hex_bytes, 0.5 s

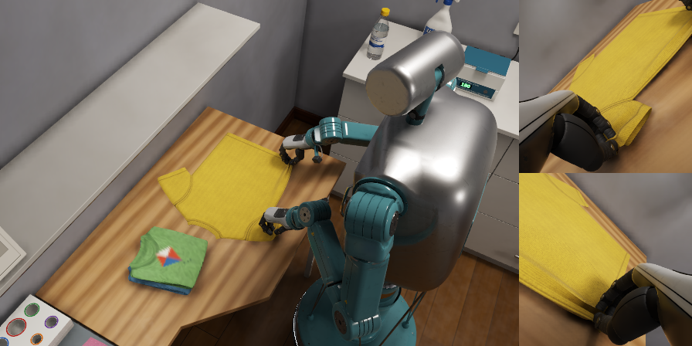R 154 1259 1113, -3 100 2, -88 -3 47, 0, tips 16 43 121, 21 57 123, 4 58 123. L 96 1259 832, -3 100 2, 88 4 -47, 0, tips 16 -42 121, 21 -57 124, 4 -57 123. Base. Camera 1272, 3 76 64, 100 -4 0

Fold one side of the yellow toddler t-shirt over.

7FF835804800800800FFF8058807BC7F979A7DB8097BF7EA8027C77FA800800800FFF81B73778F7F888E7BC80485A7DE800800800
